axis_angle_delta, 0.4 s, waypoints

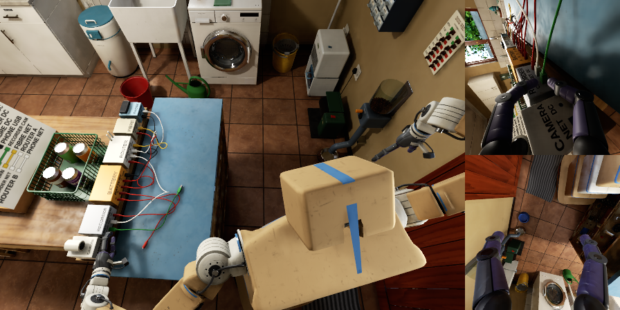R 226 -438 266, 0 0 -100, 0 100 0, 126, tips 0 -74 146, 0 74 147. L 244 693 70, 90 -3 -44, -43 9 -90, 15, tips 0 17 146, 0 -15 146. Base. Camera -54 227 1077, 47 -9 -88, -24 -97 -3

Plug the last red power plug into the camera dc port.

right position: 0.0 0.0 0.0
left position: -1.0 -1.7 2.6; rotation: 0.43 0.90 -0.04 26.7; gripper: 1.8; thumb: 0.0 0.1 0.0; index: 0.0 -0.3 0.0
base: 0.0 0.0 0.0
